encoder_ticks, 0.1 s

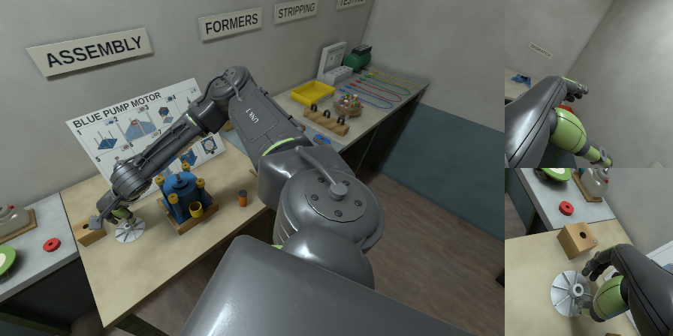R joints 92 48 -122 101 43 -40 73, 533 -221 872, 0 0 -100, 99 15 0, 36, tips 15 21 125, 24 73 126, 6 72 125, -9 41 66, -21 39 59. L joints 14 109 26 137 43 -72 151, 434 336 1411, 95 -26 -16, -30 -91 -29, 96, tips 15 12 123, 21 -106 124, 4 -106 125, -13 -107 122, -28 -104 102. Torso joints 459. Base. Head -65 45. Camera 57 -73 1430, 30 -64 -71, -91 -43 0
3094,2596,665,3198,2539,1590,2881,36,15,21,125,24,73,126,6,72,125,-9,41,66,-21,39,59,2204,3292,2339,3603,2536,1223,3762,96,15,12,123,21,-106,124,4,-106,125,-13,-107,122,-28,-104,102,459,0,0,2048,1310,2564

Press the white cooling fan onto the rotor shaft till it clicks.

3058,2588,673,3178,2504,1601,2900,36,15,21,125,24,73,126,6,72,125,-9,41,66,-21,39,59,2205,3292,2339,3604,2537,1223,3761,96,15,12,123,21,-106,124,4,-106,125,-13,-107,122,-28,-104,102,459,0,0,2048,1311,2564
